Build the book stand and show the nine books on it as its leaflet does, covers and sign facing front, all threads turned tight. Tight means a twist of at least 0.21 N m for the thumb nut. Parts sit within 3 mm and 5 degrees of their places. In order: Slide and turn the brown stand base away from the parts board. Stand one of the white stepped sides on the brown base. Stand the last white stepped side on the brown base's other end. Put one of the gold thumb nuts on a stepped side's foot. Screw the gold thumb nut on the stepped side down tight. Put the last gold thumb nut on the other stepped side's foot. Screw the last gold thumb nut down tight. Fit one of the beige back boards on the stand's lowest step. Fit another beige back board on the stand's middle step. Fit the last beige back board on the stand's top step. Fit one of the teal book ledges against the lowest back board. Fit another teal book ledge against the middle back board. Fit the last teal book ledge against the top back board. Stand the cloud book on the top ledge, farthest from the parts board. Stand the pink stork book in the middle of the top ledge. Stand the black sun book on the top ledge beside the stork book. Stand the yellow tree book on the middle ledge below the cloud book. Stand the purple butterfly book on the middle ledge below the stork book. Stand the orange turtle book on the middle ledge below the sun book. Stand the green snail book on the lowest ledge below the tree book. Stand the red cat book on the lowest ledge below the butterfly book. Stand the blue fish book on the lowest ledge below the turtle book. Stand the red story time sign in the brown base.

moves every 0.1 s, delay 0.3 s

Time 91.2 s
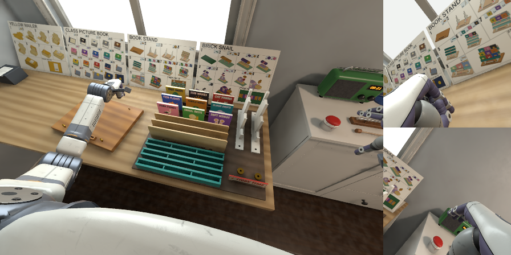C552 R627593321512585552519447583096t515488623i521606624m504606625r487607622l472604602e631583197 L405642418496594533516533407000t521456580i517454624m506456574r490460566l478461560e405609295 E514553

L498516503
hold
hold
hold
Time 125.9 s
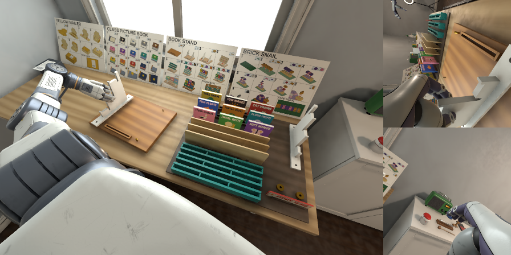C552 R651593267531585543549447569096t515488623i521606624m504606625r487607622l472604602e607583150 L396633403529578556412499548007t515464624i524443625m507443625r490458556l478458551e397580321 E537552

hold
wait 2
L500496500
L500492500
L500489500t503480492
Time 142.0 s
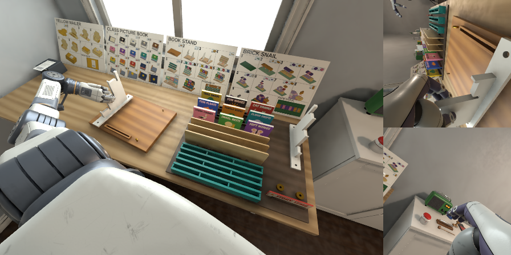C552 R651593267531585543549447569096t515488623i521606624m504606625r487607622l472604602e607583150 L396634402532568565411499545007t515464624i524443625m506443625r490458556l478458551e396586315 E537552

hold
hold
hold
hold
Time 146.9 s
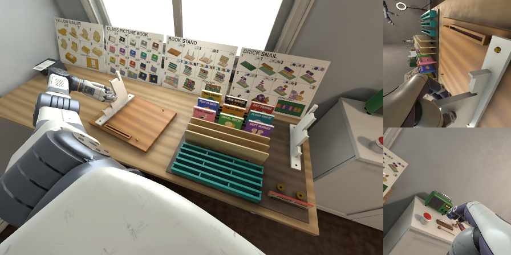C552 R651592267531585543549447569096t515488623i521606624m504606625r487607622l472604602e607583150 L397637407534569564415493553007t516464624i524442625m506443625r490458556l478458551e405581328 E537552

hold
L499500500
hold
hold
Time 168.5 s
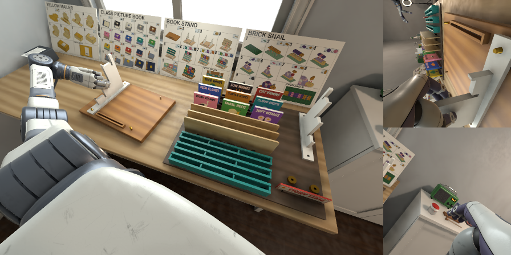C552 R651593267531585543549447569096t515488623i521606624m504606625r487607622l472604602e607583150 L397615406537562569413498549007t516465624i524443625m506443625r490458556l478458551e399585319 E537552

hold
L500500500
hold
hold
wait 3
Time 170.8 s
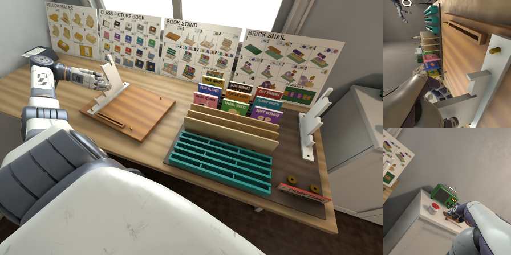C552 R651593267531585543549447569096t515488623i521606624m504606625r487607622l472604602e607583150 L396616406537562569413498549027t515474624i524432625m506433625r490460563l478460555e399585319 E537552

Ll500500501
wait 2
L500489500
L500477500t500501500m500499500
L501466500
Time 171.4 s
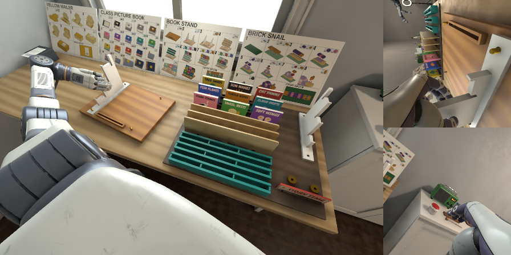C552 R651593267531585543549447569096t515488623i521606624m504606625r487607622l472604602e607583150 L396616406537562569413498549026t515474624i524432625m506433625r490460566l479461560e399585319 E537552

L501463500
L502460501
L504459503
L508461504
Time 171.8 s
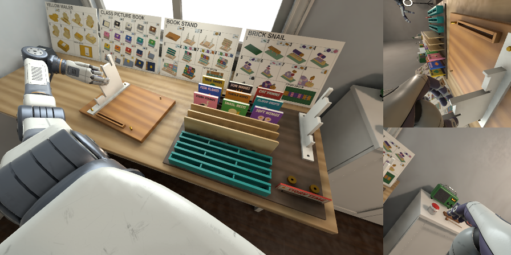C552 R651593267531585543549447569096t515488623i521606624m504606625r487607622l472604602e607583150 L397607406537562569413498549027t515474624i524432625m506432625r490460566l479461560e398583319 E537552

L512466506
L522468512500499500500
L533470518e502488508
L544480523500499500500
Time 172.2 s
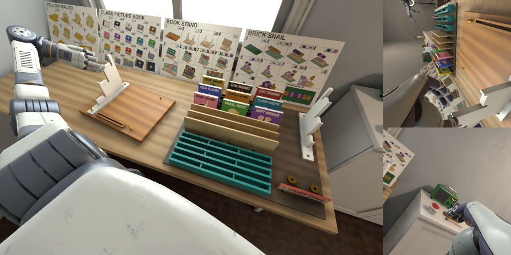C552 R651593267531585543549447569096t515488623i521606624m504606625r487607622l472604602e607583150 L399591407537562569413498549028t515475624i524432625m506432625r490460566l479461560e397578321 E537552

L550492526
L553504528500499499500
L550512528
L546524525500499499500
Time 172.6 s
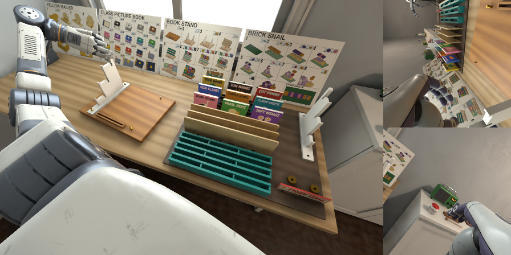C552 R651593267531585543549447569096t515488623i521606624m504606625r487607622l472604602e607583150 L413581415536563569412497548028t515475624i524432625m506432625r490460566l479461560e398574324 E537552

L538533521
L525536514
L511530507
L503519502
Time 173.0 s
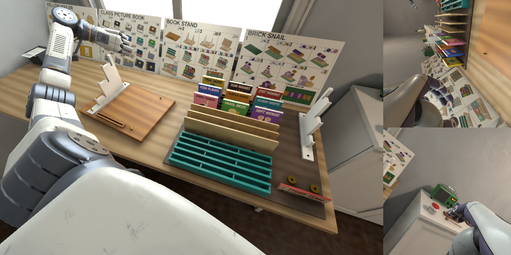C552 R651593267531585543549447569096t515488623i521606624m504606625r487607622l472604602e607583150 L431587426535563569412498547028t515475624i524432625m506432625r490460566l479461560e404575330 E537552

hold
hold
hold
R500499500 L500499500
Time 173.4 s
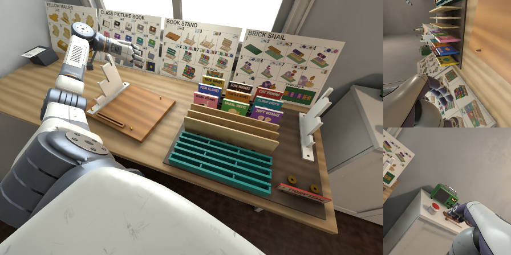C552 R651593267531585543549447569096t515488623i521606624m504606625r487607622l472604602e607583150 L436597429536562570412498547028t515475624i524432625m506432625r490460566l479461560e409581332 E537552

R500494500e500495500 L500495500e497493498
R500488500e500488500 L500488500e497487499
R500482500e500482500 L499481500e499481499
R500477500e500478500 L500477500e500479500
R500473500e501476500 L500474500e500477500
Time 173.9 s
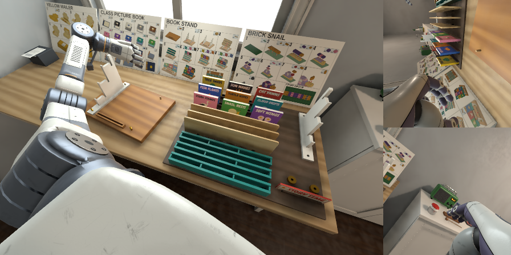C552 R651592267531585543549447569096t515488623i521606624m504606625r487607622l472604602e607583150 L436597429536562570412498547028t515475624i524432625m506432625r490460566l479461560e408581331 E537552

R500475500e501477500 L500475500e500478500
R500478500e500478500 L500477500e500479500
R500479500e500479500 L500479500e500479499
R500479500e500479500 L500480500e500479499
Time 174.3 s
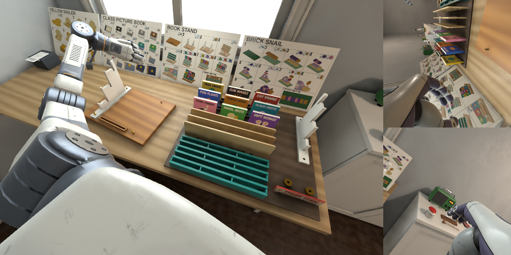C552 R651591267531585543549447569096t515488623i521606624m504606625r487607622l472604602e608582150 L436596429536562570412498547028t515475624i524432625m506432625r490460566l479461560e408580331 E537552

R500479500e500479500 L500479500e500479499
R500480500e499479500 L500480500e500479499
R500478500e499478500 L500478500e500478499
R500478500e500478500 L500478500e500478499
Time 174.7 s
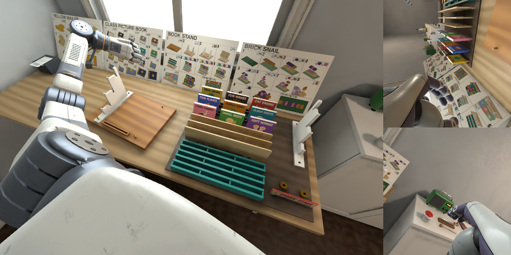C552 R651591267531585543549447569096t515488623i521606624m504606625r487607622l472604602e608582150 L436596429536562570412498547028t515475624i524432625m506432625r490460566l479461560e408580332 E537552

R500477500e500478500 L500477500e500478500
R500478500e500478500 L500478500e500479500
R500479500e500479500 L500479500e500479500
R500480500e500479500 L500480500e500480499
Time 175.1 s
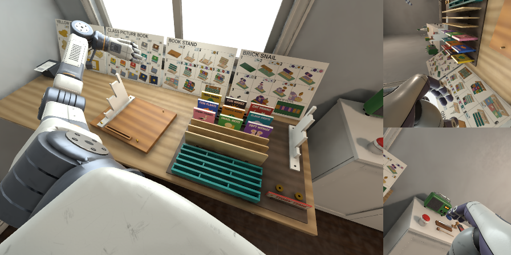C552 R651591267531585543549447569096t515488623i521606624m504606625r487607622l472604602e608582150 L436596428536562570412498547028t515475624i524432625m506432625r490460566l479461560e408580331 E537552

R500479500e500479500 L500479500e500479500
R500480500e500479500 L500480500e500480500
R500480500e500480500 L500480500e500480500
R500483500e499482500 L500483500e500481499
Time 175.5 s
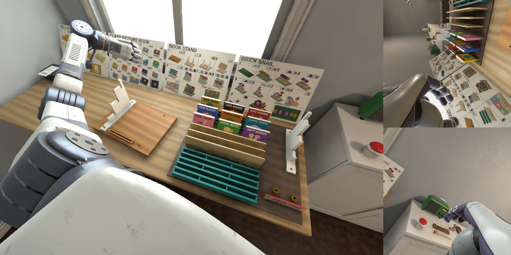C552 R651591267531585543549447569096t515488623i521606624m504606625r487607622l472604602e608582150 L436596428536562570412498547028t515475624i524432625m506432625r490460566l479461560e408580332 E537552

R500488500e497485500 L500488500e500484499
hold
hold
hold
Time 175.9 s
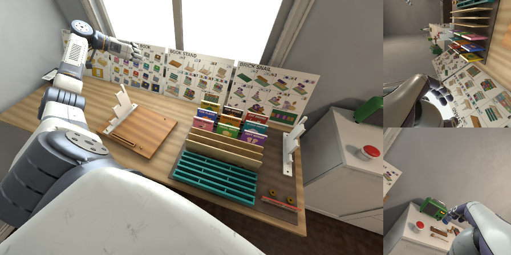C552 R651591267531585543549447569096t515488623i521606624m504606625r487607622l472604602e608582150 L436596428536562570412498547028t515475624i524432625m506432625r490460566l479461560e408580331 E537552

hold
R500499500
L500499500
B501496500
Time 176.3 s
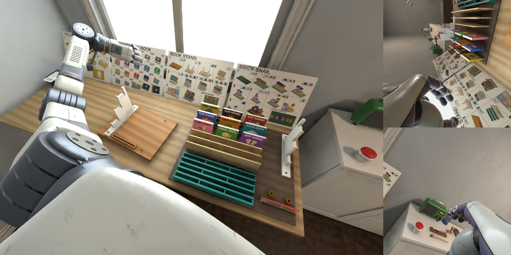C552 R651593267531585543549447569096t515488623i521606624m504606625r487607622l472604602e607583150 L436598428536562570412498547028t515475624i524432625m506432625r490460566l479461560e408581331 E537552

B505484500
B509470500
B512461500
B511464500
L503498499500499501500 B507476500
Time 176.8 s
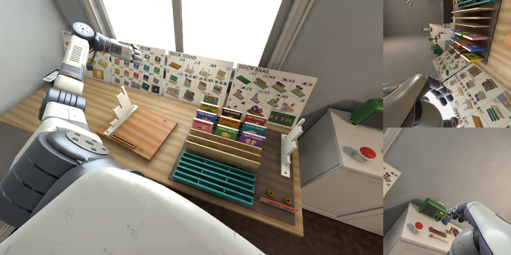C552 R651592267531585543549447569096t515488623i521606624m504606625r487607622l472604602e609583150 L437598428536562569412499547028t515475624i524432625m506432625r490460566l479461560e410580331 E537552

L497501501
hold
hold
hold
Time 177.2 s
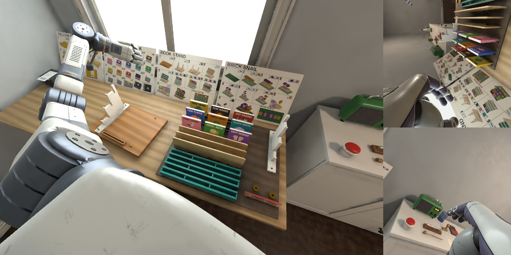C552 R650594267530585543550447569096t515488623i521606624m504606625r487607622l472604602e604583151 L435596429535563570412497547028t515475624i524432625m506432625r490460566l479461560e405580332 E536552

hold
hold
hold
hold
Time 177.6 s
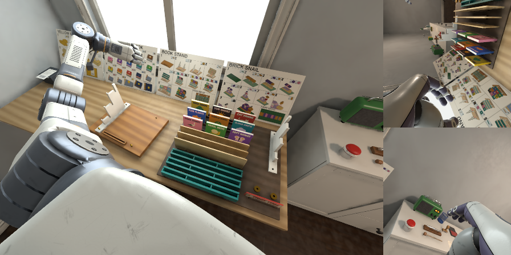C552 R651592267532585543549447569096t515488623i521606624m504606625r487607622l472604602e609583149 L437598428535563570411498546028t515475624i524432625m506432625r490460566l479461560e410580330 E537552

hold
hold
L508489497
L515482493
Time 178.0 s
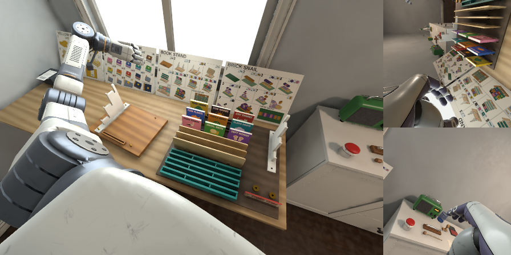C552 R651592267531585543549447569096t515488623i521606624m504606625r487607622l472604602e607583150 L436597429535563570411498546028t515475624i524432625m506432625r490460566l479461560e408580331 E537552

L529487487500499500500
L543500482
L553509479499499500500
L555511479
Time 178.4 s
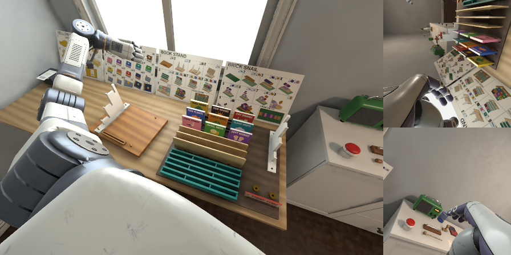C552 R651593267531585543549447569096t515488623i521606624m504606625r487607622l472604602e607583150 L439594428535563570411498546028t515475624i524432625m506432625r490460566l479461560e407580331 E537552

L554512478500499500500
L554512477500499499500e504518491
L554513477499499499500
L554513478499499499500
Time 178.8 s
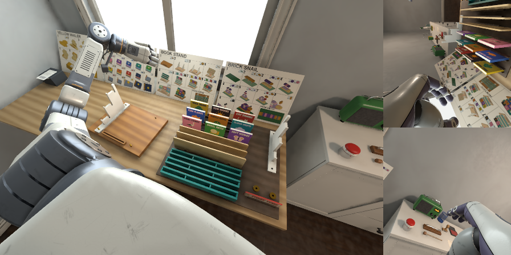C552 R651592267531585543549447569096t515488623i521606624m504606625r487607622l472604602e607583150 L458596420533564570410498545028t515475624i524432625m506432625r490460566l479461560e408589326 E537552

L554512478500499500500
L555512478500499500500
L554513478500499500500
L555513477499499499500
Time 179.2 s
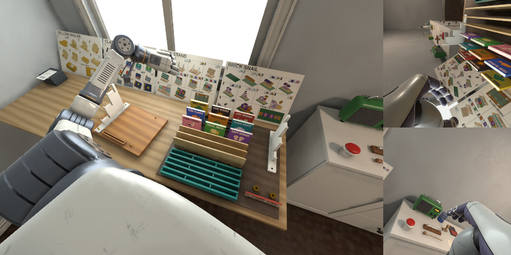C552 R651592267531585543549447569096t515488623i521606624m504606625r487607622l472604602e607583150 L480601412532564570410498543028t515475624i524432625m506432625r490460566l479461560e410595323 E537552

L555513477499499499500
L554512478
L555513478500499500500e533518503
L555513477500499500500e537519502
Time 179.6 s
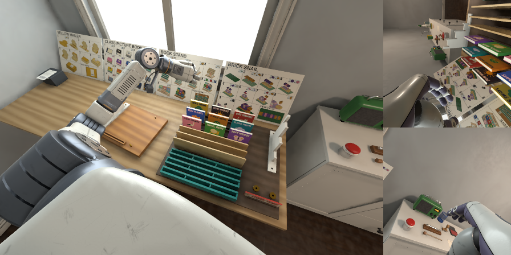C552 R651592267531585543549447569096t515488623i521606624m504606625r487607622l472604602e607583150 L502606403530564570409498541028t515475624i524432625m506432625r490460566l479461560e417601324 E537552

L554513477499498500500e539519500
L554512477e541518499
L554512478
L554513478500499500500
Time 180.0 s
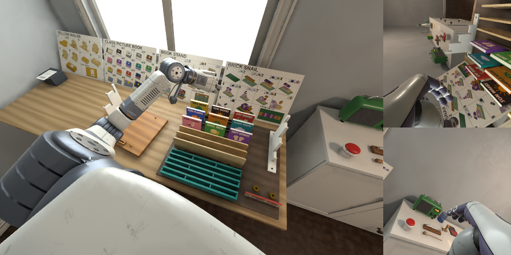C552 R651592267531585543549447569096t515488623i521606624m504606625r487607622l472604602e607583150 L524611395529565570408499539028t515475624i524432625m506432625r490460566l479461560e429607326 E537552

L553513478
L554513477499499500500
L555512477499499500500e548511489
L555512477499498500500
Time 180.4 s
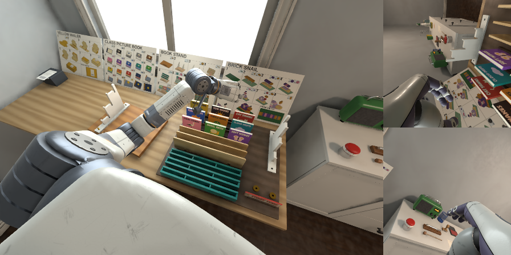C552 R651592267531585543549447569096t515488623i521606624m504606625r487607622l472604602e607583150 L546616386528565570407499538028t515475624i524432625m506432625r490460566l479461560e446614326 E537552

L555513477
L555513477500499499500e541499492
L554514477500499499500e535491501
L553515478e532484508
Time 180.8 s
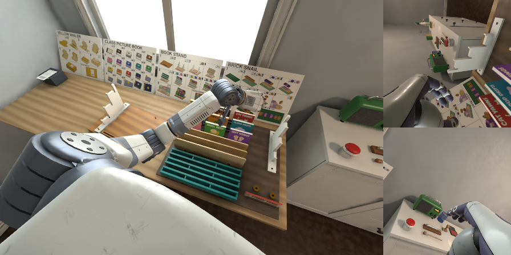C552 R651592267531585543549447569096t515488623i521606624m504606625r487607622l472604602e607583150 L567621377526566570407499536028t515475624i524432625m506432625r490460566l479461560e465618322 E537552

L551520479500499500500e533485504
L547527481499499500500e536492492
L541534483499499500500e534498483
L533538486e528500481
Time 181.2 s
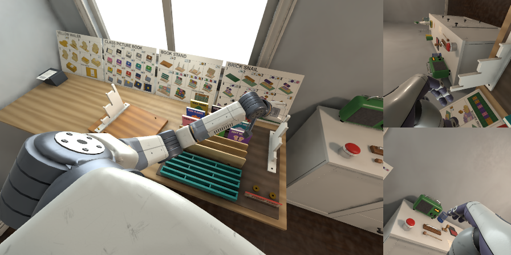C552 R651592267531585543549447569096t515488623i521606624m504606625r487607622l472604602e607583150 L590627369525566571406500534028t515475624i524432625m506432625r490460566l479461560e481615322 E537552

L521539491
L511535495
L504530499
L501525499e502501497
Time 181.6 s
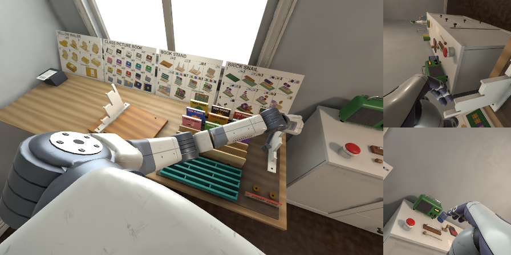C552 R651592267531585543549447569096t515488623i521606624m504606625r487607622l472604602e607583150 L607639362524567570406499533028t515475624i524432625m506432625r490460566l479461560e494613318 E537552

L500515500e500500501
Le499499501
hold
hold
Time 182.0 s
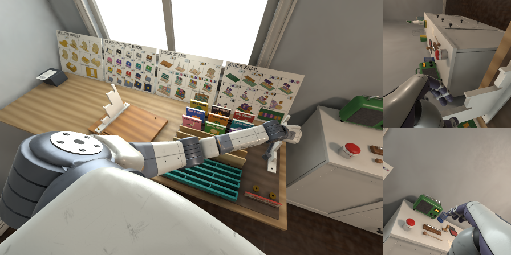C552 R651592267531585543549447569096t515488623i521606624m504606625r487607622l472604602e607583150 L610651361524567570406500533028t515475624i524432625m506432625r490460566l479461560e498613314 E537552

L499501500
L500501500500499500500
L500502500
L500508499
